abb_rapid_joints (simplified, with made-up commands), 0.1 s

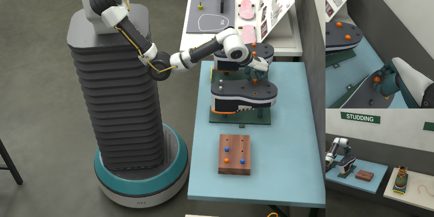R joints 29 15 90 24 -83 -14, 573 -302 185, 0 -1 -100, 97 26 0, 15, tips 15 27 124, 15 68 126, 6 44 72, -10 40 66, -22 39 59. Torso joints 441. Base. Camera 264 -1600 1338, -4 71 -70, 100 -2 -8
MoveAbsJ [29.1,15.3,89.9,23.7,-82.9,-13.5], v10, fine, tool0;
g_MoveTo 14.5;
Set_thumb [14.9,26.7,124.1];
Set_index [15.0,68.0,125.7];
Set_middle [6.5,44.4,72.0];
Set_ring [-9.8,40.3,65.9];
Set_little [-21.5,39.1,58.8];
Set_torso [441.2];
Set_base [0.0,0.0,0.0];

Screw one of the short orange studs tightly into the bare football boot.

MoveAbsJ [35.1,20.0,80.9,43.3,-88.9,-39.7], v800, fine, tool0;
g_MoveTo 14.4;
Set_thumb [15.1,26.8,124.1];
Set_index [14.5,68.4,125.7];
Set_middle [6.5,44.4,74.0];
Set_ring [-9.8,40.2,65.1];
Set_little [-21.2,39.1,59.6];
